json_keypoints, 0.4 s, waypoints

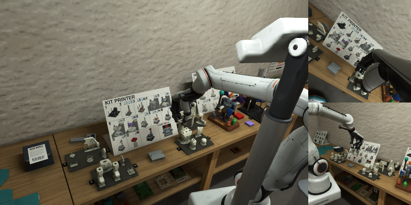R 444 158 243, -8 -8 -99, 95 28 -9, 23, tips 21 44 176, 34 88 177, 9 88 177, -15 61 80, -31 60 72. Base. Camera -382 518 853, 83 -22 -51, -22 -97 6
{"arm": {"points": [452.8, 167.1, 362.4, 423.4, 151.9, 245.1, 464.0, 163.9, 241.1], "thumb": [21.4, 44.0, 175.7], "index": [33.9, 88.1, 177.4], "middle": [8.6, 87.5, 177.5], "ring": [-14.7, 61.2, 79.5], "little": [-31.3, 59.7, 72.4]}, "base": [0.0, 0.0, 0.000]}

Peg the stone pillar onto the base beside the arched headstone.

{"arm": {"points": [604.4, 137.5, 396.9, 574.3, 122.9, 280.8, 600.3, 132.0, 276.3], "thumb": [23.4, 63.5, 170.0], "index": [32.5, 79.0, 174.7], "middle": [8.1, 77.9, 173.8], "ring": [-15.0, 61.7, 79.1], "little": [-30.7, 59.6, 72.4]}}
